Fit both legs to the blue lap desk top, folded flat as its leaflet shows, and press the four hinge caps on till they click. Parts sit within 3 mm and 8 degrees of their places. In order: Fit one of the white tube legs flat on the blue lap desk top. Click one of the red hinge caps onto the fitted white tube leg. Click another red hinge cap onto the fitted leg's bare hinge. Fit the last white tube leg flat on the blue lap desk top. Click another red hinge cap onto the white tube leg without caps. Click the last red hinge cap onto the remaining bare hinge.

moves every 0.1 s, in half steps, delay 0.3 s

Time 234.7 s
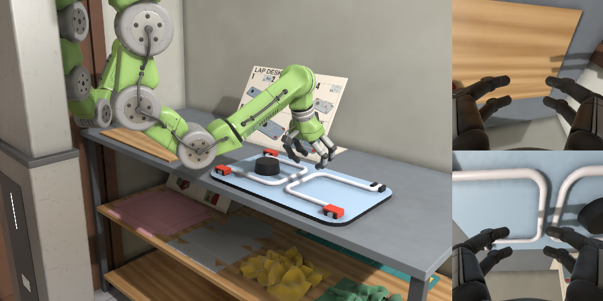C519 R557612543524594523430501572053t518466634i518534633m482533633r482467633e479588500 L413606673508594533429482568052t519534633i518466633m482466633r482534633e393590590

R430500583
R426498581
R426498581503498500500
R424498583
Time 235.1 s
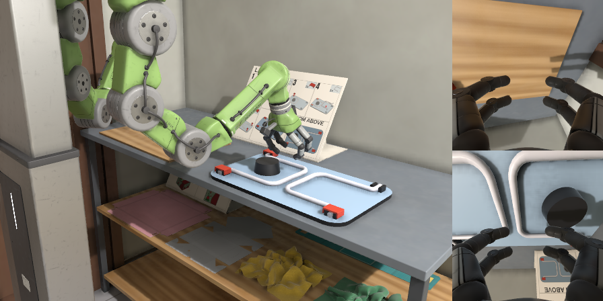C519 R544613562525594523430501572053t518466634i518534633m482533633r482467633e474589505 L413606673508594533429482568052t519534633i518466633m482466633r482534633e393590590

R424500583
R426500581
R427498580
R426498581
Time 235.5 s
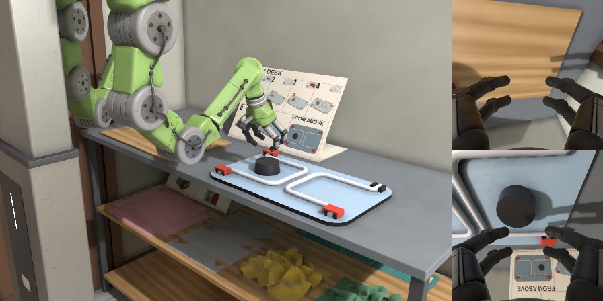C519 R528612580525594524430501572053t518466634i518534633m482533633r482467633e471589510 L413606673508594533429482568052t519534633i518466633m482466633r482534633e393590590

R426498581
R426498581
R427498580
R427498580
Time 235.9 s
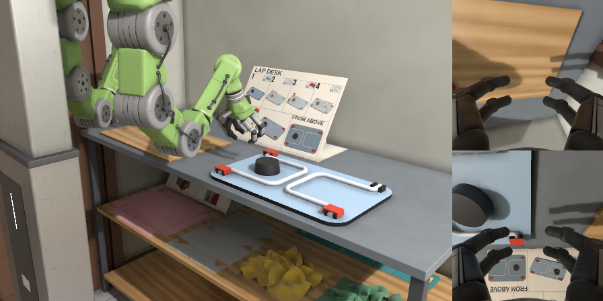C519 R513613597525594524430501572053t518466634i518534633m482533633r482467633e469588519 L413607673508594533429482568052t519534633i518466633m482466633r482534633e393590590

R427498580
R427498580
R426498581
R427498580503498500500
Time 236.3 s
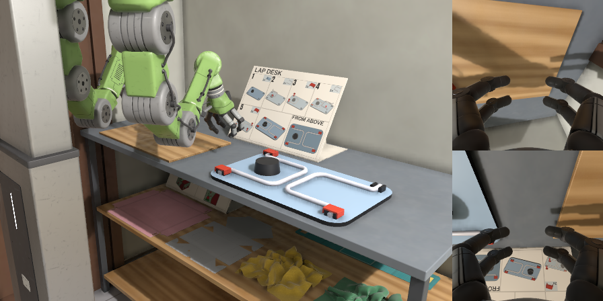C519 R497613615525594524430501572053t518466634i518534633m482533633r482467633e465584531 L413607673508594533429482568052t519534633i518466633m482466633r482534633e393590590

R427498580
R427500580
R427504580
R431514576
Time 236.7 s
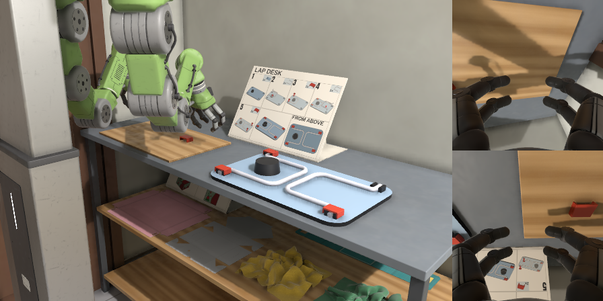C519 R481613633526594524430501571053t518466634i518534633m482533633r482466633e460577544 L413607673508594533429482568052t519534633i518466633m482466633r482534633e393590589

R443524565
R466534539
R489534514
R500522500
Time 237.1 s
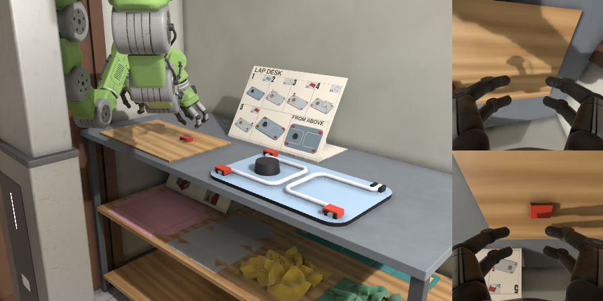C519 R467616649526594524430501571053t518466634i518534633m482533633r482466633e453567557 L413607673508594533429482568052t519534633i518466633m482466633r482534633e393590589

hold
R501500496
hold
hold
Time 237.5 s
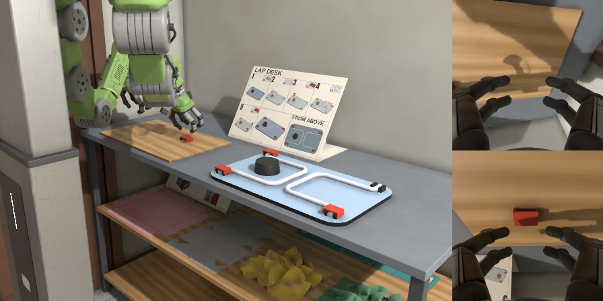C519 R465621651525594525430500571053t518466634i518534633m482533633r482466633e453566558 L413606673508594533429482568052t519534633i518466633m482466633r482534633e393590589

hold
R503498494
hold
hold
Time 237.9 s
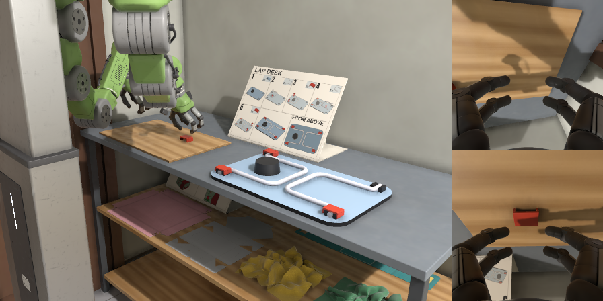C519 R465621651525593525430500571053t518466634i518534633m482533633r482466633e453566558 L413607673508594533429482568052t519534633i518466633m482466633r482534633e393590589

hold
R500500497
R500514497
R500530497499500501500
R499538496
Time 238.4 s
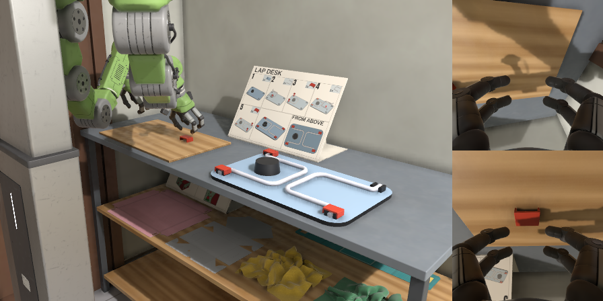C519 R466621651525593525430500571053t518466634i518534633m482533633r482466633e453567558 L413607673508594533429482568052t519534633i518466633m482466633r482534633e393590589

R500532497t500502497i500497497m500498497r500502497
R499522496t500508497i500491497m500492497r500508497
R500508497t500512498i500488498m500489498r500512498
R500500497m500495500r500507500
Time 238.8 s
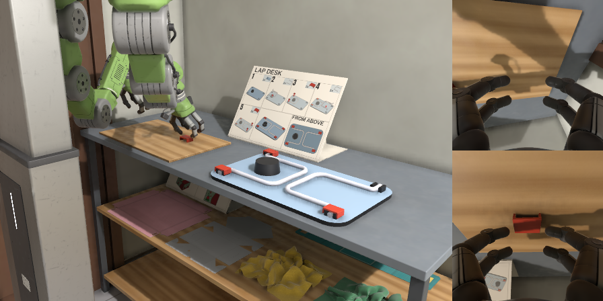C519 R465627651525594524430500571053t518466633i518534633m482533633r482467633e453567558 L413607673508594533429482568052t519534633i518466633m482466633r482534633e393590589

Rt500495501i500500499m500495500r500505500
Rt500506497i500494497m500497498r500503498
Rt500513494i500485493m500488494r500512494
Rt500520491i500478489m500481490r500519489
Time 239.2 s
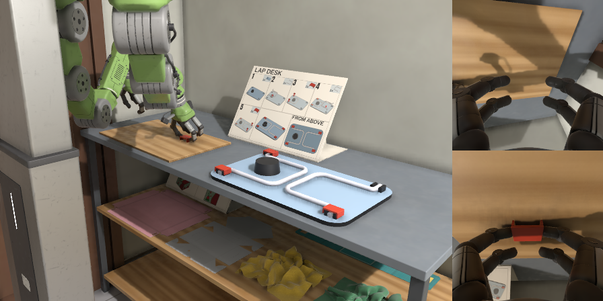C519 R465629651525594524430500571039t518473632i518528632m482525631r482476631e453567558 L413607673508594533429482568052t519534633i518466633m482466633r482534633e393590589

Rt500519491i500475487m500482490r500518490
Rt500517492i500476488m500491496r500509496
Rt500514493i500479491m500501502r500499503
Rt500512495i500482494m500505505r500495505
